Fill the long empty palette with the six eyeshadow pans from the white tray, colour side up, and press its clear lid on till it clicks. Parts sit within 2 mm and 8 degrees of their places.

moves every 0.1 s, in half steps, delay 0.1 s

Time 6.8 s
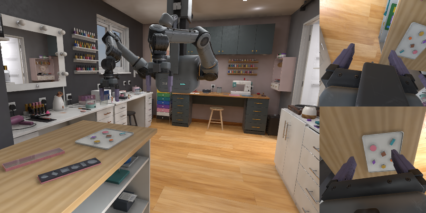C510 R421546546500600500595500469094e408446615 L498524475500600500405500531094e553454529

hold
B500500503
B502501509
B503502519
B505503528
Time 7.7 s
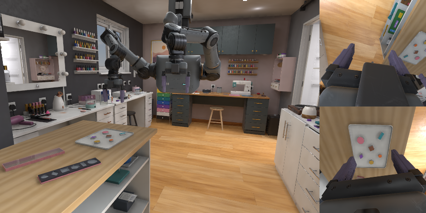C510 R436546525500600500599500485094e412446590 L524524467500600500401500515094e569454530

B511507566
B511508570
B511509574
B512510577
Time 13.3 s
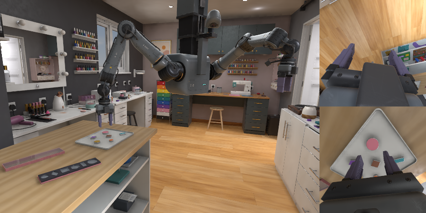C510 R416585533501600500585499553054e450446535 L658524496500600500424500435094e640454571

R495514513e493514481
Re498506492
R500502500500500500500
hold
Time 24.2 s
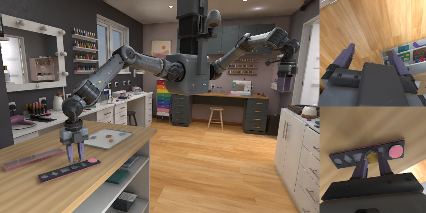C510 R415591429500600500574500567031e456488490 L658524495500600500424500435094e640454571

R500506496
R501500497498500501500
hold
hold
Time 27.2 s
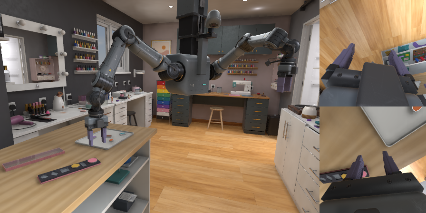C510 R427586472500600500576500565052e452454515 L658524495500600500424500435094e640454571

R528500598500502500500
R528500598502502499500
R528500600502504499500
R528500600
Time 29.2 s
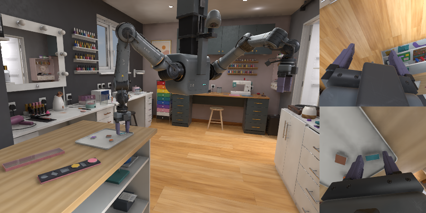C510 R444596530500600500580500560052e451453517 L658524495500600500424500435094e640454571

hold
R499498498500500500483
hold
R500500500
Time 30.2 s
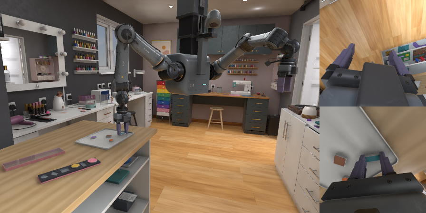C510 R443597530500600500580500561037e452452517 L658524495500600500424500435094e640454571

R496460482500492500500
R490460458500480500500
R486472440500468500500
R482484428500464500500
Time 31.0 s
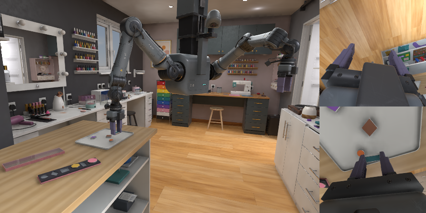C510 R438588505500600500547500588037e461446513 L658524495500600500424500435094e640454571

R482500424500464500500
R482500424500464500500
R482500424500464500500
R482500424498464501500
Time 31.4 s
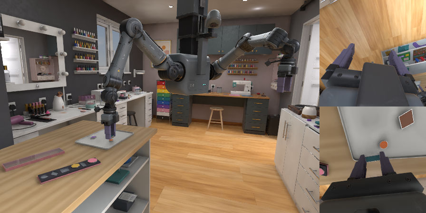C510 R434588488500600501521499598037e461449508 L658524495500600500424500435094e640454571

R482500424498464501500
R481500427500464500500
R480500425500464500500
R482500424500464500500
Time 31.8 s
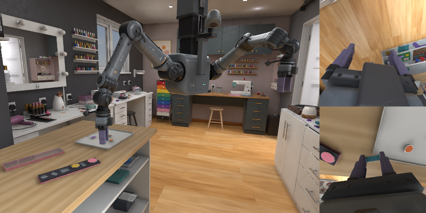C510 R430588471500600500493500600037e462454502 L658524495500600500424500435094e640454571

R483500426500464500500
R483500426498464501500
R482500424498464501500
R482500424500464500500
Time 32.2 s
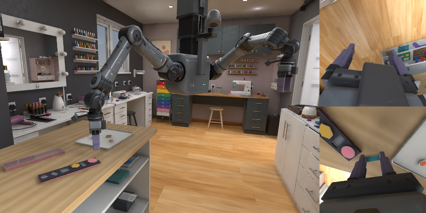C510 R426588454500600500466500594037e462461496 L658524495500600500424500435094e640454571

R482502424500464500500
R481506427498466501500
R484512432498466501500
R488520450500468500500
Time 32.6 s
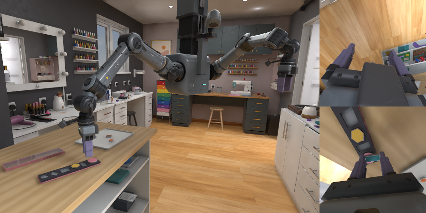C510 R422589438500600500442500581037e462472489 L658524495500600500424500435094e640454571

R492524470500474500500
R496516488498486501500
hold
hold
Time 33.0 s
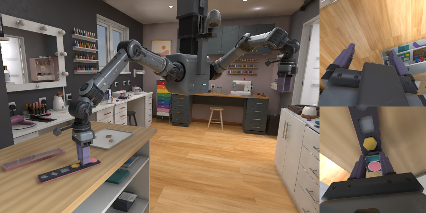C510 R421593434500600500432500573037e462477487 L658524495500600500424500435094e640454571

R499500498
R499504498
R499508498
R500510500
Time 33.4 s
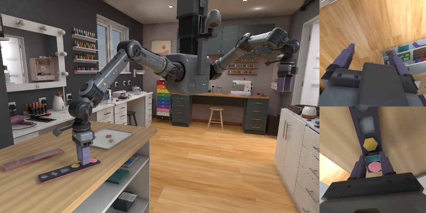C510 R421594434500600500432500574037e462478487 L658524495500600500424500435094e640454571

R500508500
R500508500
R500508500502500499506
R500506500
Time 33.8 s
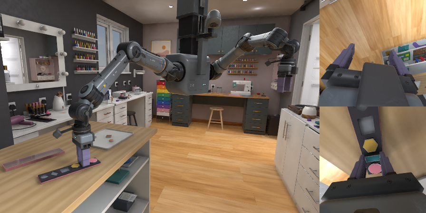C510 R421595434500600500432500573037e462479487 L658524495500600500424500435094e640454571

R500504500500500500500
hold
hold
hold
R500476500
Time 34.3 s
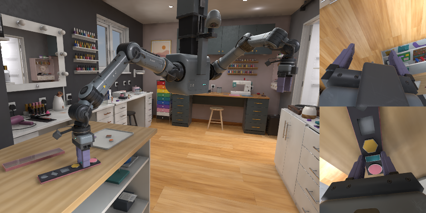C510 R421596434500600500432500573043e462480487 L658524495500600500424500435094e640454571

R501454506500504500500e513460505
R501446533500508500500
R501454569500512500492
R502470593500514500500
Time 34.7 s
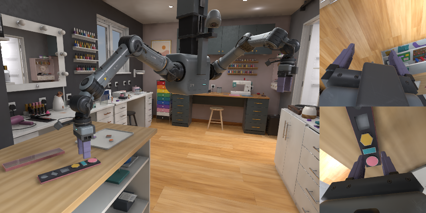C510 R421585442500600500436500577043e464467490 L658524495500600500424500435094e640454571

R504488603500514500500
R503498606502514499500
R503500606502514499500
R503500606500514500500e504468525
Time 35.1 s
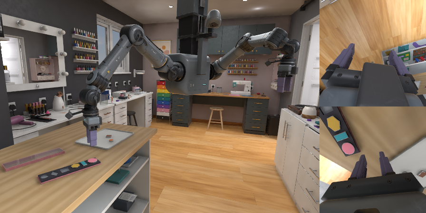C510 R422584465499600500445500584035e464456498 L658524495500600500424500435094e640454571

R503500606500514500500e504472522
R503500606502516499500e500476522
R503500606501514497500e497480521
R503500606502514499500
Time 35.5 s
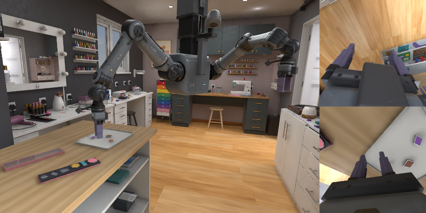C510 R423584488500600500455500589035e465450503 L658524495500600500424500435094e640454571

R503500606500514500500
R503500606500514500500
R504500603502514499500
R504500598502514499500
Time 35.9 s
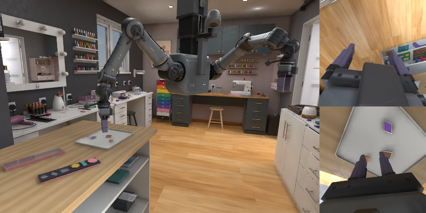C510 R423584512500600500465500594035e463448507 L658524496500600500424500435094e640454571

R502500590500514500500
R502500571500512500500
R502500548500510500500
R501500524
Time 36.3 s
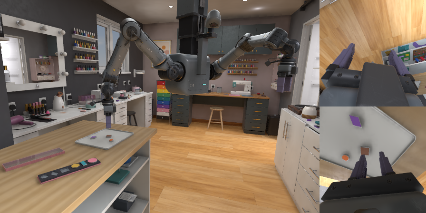C510 R424584527500600500474500597035e459449511 L658524496500600500424500435094e640454571

hold
hold
hold
B499499500
B494492505
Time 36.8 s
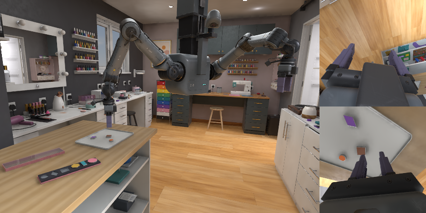C510 R424584528500600500475500597035e459449511 L658524495500600500424500435094e640454571

B486480514
B478469522
B473462526
B472461526
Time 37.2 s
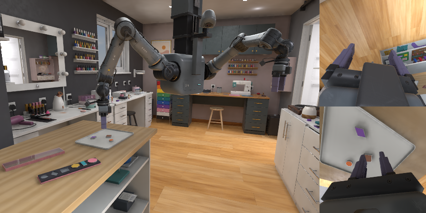C510 R413584519500600500469500595035e450449504 L649524500500600500428500430094e627454574

B476467522
B484479515
B494492506
hold
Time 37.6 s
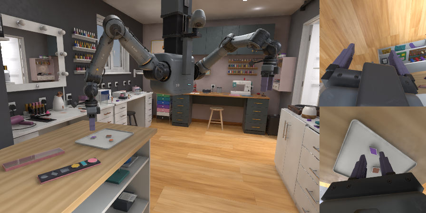C510 R404583512500600500464500593035e442449498 L641524504500600500432500427094e615454577

hold
hold
hold
hold
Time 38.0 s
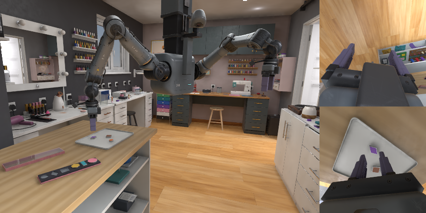C510 R405584512500600500465500593035e442449498 L642524504500600500431500427094e616454577

R500502500
R499516503
R498532505
R499544503
R500546500
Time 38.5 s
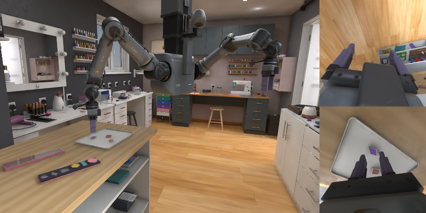C510 R405589513500600500465500593035e438454497 L641524504500600500431500427094e615454577

R500540500
R500528500
R500516500
hold
